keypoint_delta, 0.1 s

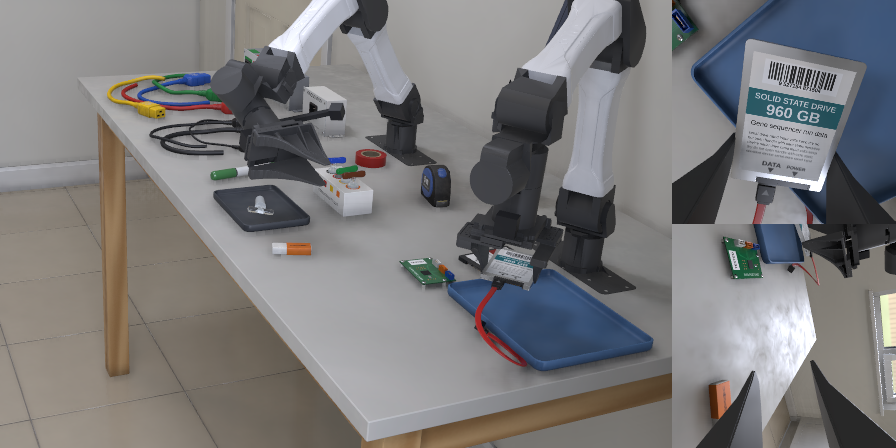R 9 523 1488, 49 35 -80, 13 -93 -33, 40. L 277 565 1248, -2 100 4, 92 3 -40, 69. Camera 641, 2 38 92, 100 -6 0

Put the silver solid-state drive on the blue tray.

R500500500501496498499504502 L526509496489500486505501497
